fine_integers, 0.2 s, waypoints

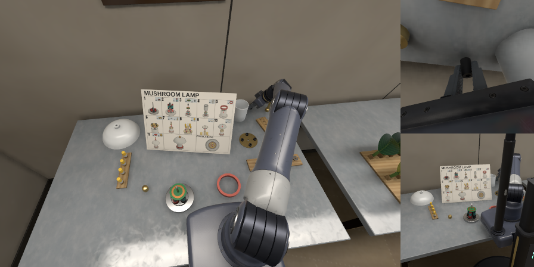R 725 -251 33, 40 34 -85, -64 77 0, 18. Base. Head -7 53. Camera 16 143 750, 60 -7 -80, -12 -99 0
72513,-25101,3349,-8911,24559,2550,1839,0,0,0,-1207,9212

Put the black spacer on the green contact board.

71860,-24482,7129,-9058,24579,2510,0,-22,1,0,-1213,9204
